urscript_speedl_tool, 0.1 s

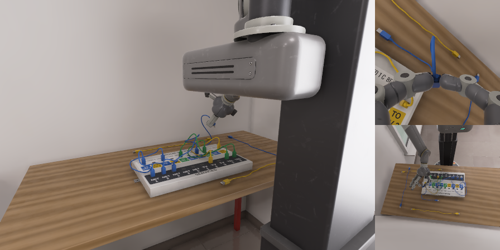R 123 222 1036, -29 65 71, 54 -50 68, 7, tips 0 -18 159, 30 106 170, 0 13 161, -30 106 170. Base. Camera 404, 0 23 97, 100 1 0

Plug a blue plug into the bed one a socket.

speedl(in_tool([0.079, -0.255, -0.047, -0.14, 0.31, 0.72]), a=5)
rq_move(255)
set_thumb([0.000, 0.010, -0.005])
set_index([0.000, -0.014, 0.010])
set_middle([0.000, -0.010, -0.005])
set_ring([0.000, -0.015, 0.011])
set_base([0.000, 0.000, 0.00])
